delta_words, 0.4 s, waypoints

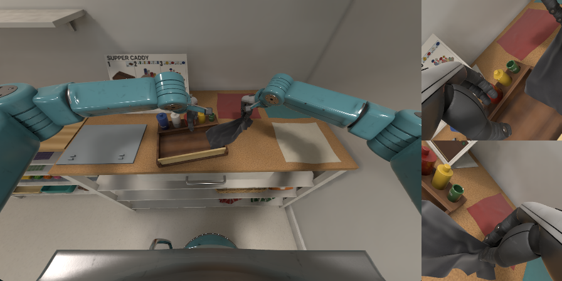R 151 426 463, -1 100 0, -26 0 97, 0, tips 15 39 125, 22 51 126, 5 51 126. L -68 379 386, 0 100 0, -6 0 -100, 45, tips 15 -17 125, 21 -77 125, 4 -76 126. Base. Head 0 52. Camera 1358, 0 79 62, 100 0 0

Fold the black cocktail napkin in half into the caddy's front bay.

R right 56 up 5 near 6 cw 3t503530486i497479490m500490495 L right 50 down 7 away 8 cw 3t500500500i500500500m500500500 B500500500 E499500
